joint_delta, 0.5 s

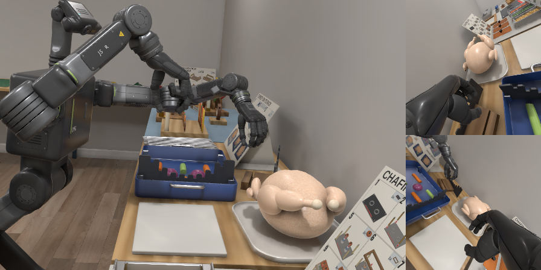R joints 113 67 -64 107 99 -93 19, 421 -293 1182, 0 1 -100, 90 43 0, 32, tips 15 23 124, 24 70 125, 7 70 125, -10 41 66, -22 39 59. L joints 90 26 -64 66 88 -69 -15, 637 88 1026, 4 -9 -100, -62 78 -9, 24, tips 15 -27 125, 21 -66 125, 4 -67 126, -12 -66 121, -28 -69 109. Torso joints 253. Base. Camera 574 -1347 1349, -6 98 -21, 99 8 8

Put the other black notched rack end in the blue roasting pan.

R500500500500500500500499t500499500i500500500m500500500r500500499l500500500 L519444444333411587612501t500500500i500500500m500500500r500500500l500500500 B500500500
